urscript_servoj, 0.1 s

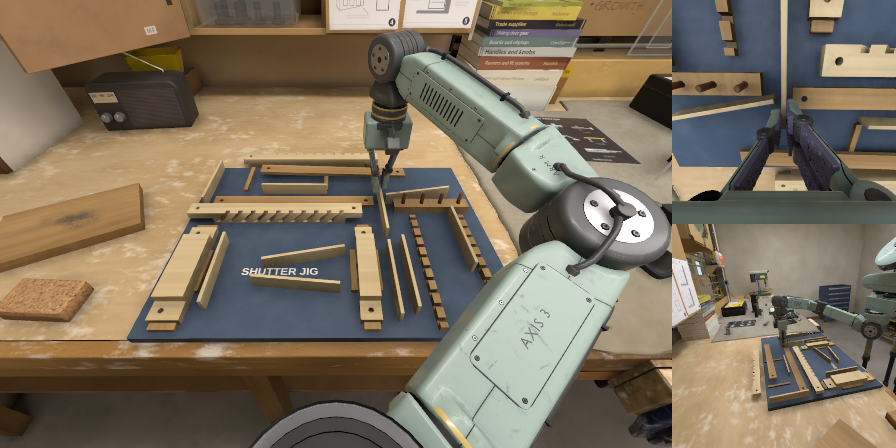R joints 55 104 -76 87 104 -104 35, 755 -96 62, 0 0 -100, -1 100 0, 5. Torso joints 599. Base. Head 0 44. Camera 238 0 432, 72 0 -69, 0 -100 0
servoj([0.9657, 1.8116, -1.3272, 1.5163, 1.8083, -1.8227, 0.6023])
rq_move(244)
set_torso([0.599])
set_base([0.000, 0.000, 0.0000])
set_head([0.0010, 0.7671])

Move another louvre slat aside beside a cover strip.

servoj([0.9682, 1.8066, -1.3296, 1.5255, 1.8031, -1.8180, 0.6068])
rq_move(255)
set_head([0.0022, 0.7669])
